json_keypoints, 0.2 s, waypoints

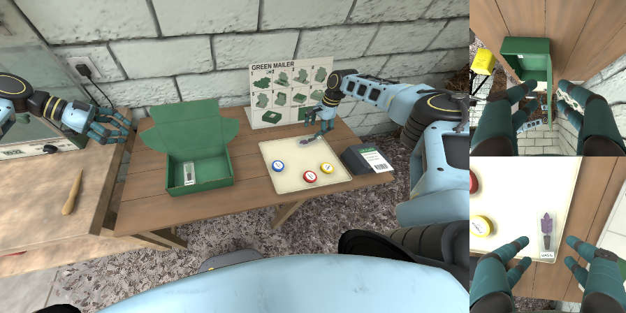R 553 -475 96, 0 0 -100, 99 17 0, 54, tips 19 -35 131, 19 35 131, -19 35 131, -19 -35 131. L 554 260 232, 2 -71 -70, 100 3 0, 30, tips 18 23 131, 19 -23 131, -19 -23 131, -19 23 131. Base. Head -12 54. Camera 126 -15 593, 57 -12 -81, -21 -98 0
{"right": {"points": [553.2, -474.9, 216.0, 517.0, -481.0, 96.0, 589.5, -468.6, 96.0], "thumb": [18.6, -35.0, 130.5], "index": [18.6, 34.8, 131.0], "middle": [-18.6, 34.7, 130.9], "ring": [-18.6, -34.7, 130.8]}, "left": {"points": [551.6, 345.2, 316.1, 578.8, 260.7, 231.6, 529.0, 259.5, 231.5], "thumb": [18.5, 23.0, 131.4], "index": [18.6, -23.1, 131.1], "middle": [-18.6, -23.0, 130.8], "ring": [-18.6, 22.9, 131.4]}, "base": [0.0, 0.0, 0.000], "head": [-0.210, 0.943]}

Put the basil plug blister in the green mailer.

{"right": {"points": [552.1, -474.5, 190.2, 515.7, -480.9, 70.2, 588.7, -468.3, 70.2], "thumb": [18.6, -35.2, 130.5], "index": [18.6, 35.1, 131.0], "middle": [-18.6, 35.1, 130.9], "ring": [-18.6, -35.0, 130.8]}, "left": {"points": [552.1, 344.8, 316.0, 579.3, 260.3, 231.4, 529.4, 259.1, 231.4], "index": [18.6, -22.7, 131.4], "middle": [-18.6, -23.1, 130.7]}}
